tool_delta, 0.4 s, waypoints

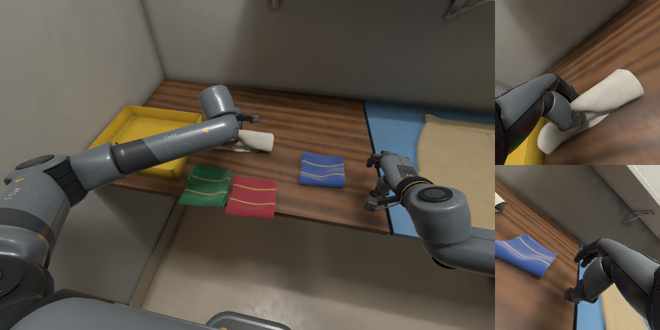R 329 467 340, 8 93 37, 19 -38 91, 60, tips 17 9 124, 27 85 125, 6 85 125, -13 40 67. L -37 500 537, 2 100 0, -11 0 -99, 11, tips 17 -30 124, 24 -58 125, 6 -57 125, -14 -42 57. Base. Head 11 50. Camera 547, 0 77 64, 100 0 0

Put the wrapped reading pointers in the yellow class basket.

R500500500500500500501t500500500i500500500m500500500r500500499 L500501486500500500490t501487497i500506498m500506498r500501500 B500500500
